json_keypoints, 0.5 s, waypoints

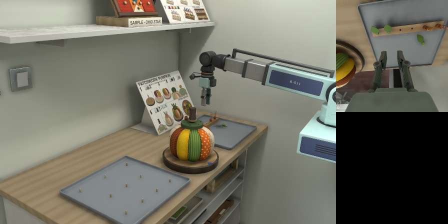R 667 4 177, -1 0 -100, -7 -100 0, 27. Base. Camera -81 1462 661, 53 -79 -32, -82 -56 2
{"arm": {"points": [667.2, 3.7, 296.8, 668.2, 27.2, 176.8, 664.8, -19.7, 176.8]}, "base": [0.0, 0.0, 0.000]}

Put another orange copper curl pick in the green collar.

{"arm": {"points": [696.7, -133.0, 231.9, 696.5, -110.5, 111.7, 696.0, -157.5, 112.1]}, "base": [-0.2, 0.0, 0.000]}
